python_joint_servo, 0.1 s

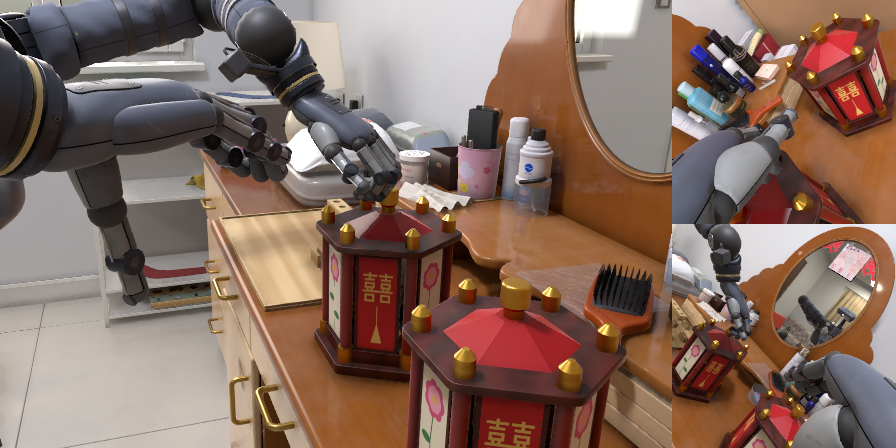R joints 77 109 -69 123 146 -42 -53, 401 -330 322, 33 37 -86, 58 64 50, 96, tips 15 -12 123, 21 106 124, 4 106 125, -13 107 122, -28 104 102. L joints 105 29 -102 110 68 -58 61, 529 5 227, 2 -3 -100, -87 49 -3, 0, tips 64 -96 80, 23 -74 100, 4 -77 106, -13 -71 101, -31 -63 87. Torso joints 649. Base. Camera 464 -749 462, 7 94 -32, 100 -7 1
right.servo_j([1.346, 1.905, -1.213, 2.155, 2.548, -0.734, -0.930])
right.gripper.move(0.096)
right.move_thumb(0.015, -0.012, 0.123)
right.move_index(0.021, 0.106, 0.124)
right.move_middle(0.004, 0.106, 0.125)
right.move_ring(-0.013, 0.107, 0.122)
right.move_little(-0.028, 0.104, 0.102)
left.servo_j([1.841, 0.515, -1.776, 1.913, 1.191, -1.017, 1.063])
left.gripper.move(0.000)
left.move_thumb(0.064, -0.096, 0.080)
left.move_index(0.023, -0.074, 0.100)
left.move_middle(0.004, -0.077, 0.106)
left.move_ring(-0.013, -0.071, 0.101)
left.move_little(-0.031, -0.063, 0.087)
torso.move(0.649)
base.move(0.000, 0.000, 0.000)

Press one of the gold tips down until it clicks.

left.servo_j([1.830, 0.517, -1.788, 1.954, 1.149, -1.052, 1.148])
left.move_thumb(0.062, -0.097, 0.080)
left.move_index(0.023, -0.069, 0.099)
left.move_middle(0.004, -0.072, 0.104)
left.move_ring(-0.013, -0.066, 0.100)
left.move_little(-0.031, -0.059, 0.085)
